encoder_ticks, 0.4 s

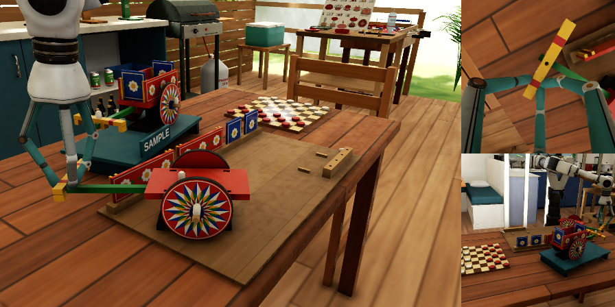R joints 95 6 -108 60 -81 72 13, 629 97 106, 7 5 -100, -77 -63 -8, 9, tips 0 -17 199, 5 7 196, -4 7 196. Torso joints 336. Base. Camera 80 358 410, 57 -72 -41, -78 -63 2
3126,2114,825,2726,1126,2864,2201,9,0,-17,199,5,7,196,-4,7,196,336,0,0,2048

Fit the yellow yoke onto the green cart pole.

3117,2113,820,2726,1118,2851,2207,0,0,0,194,-5,-3,190,7,-4,190,336,0,0,2048
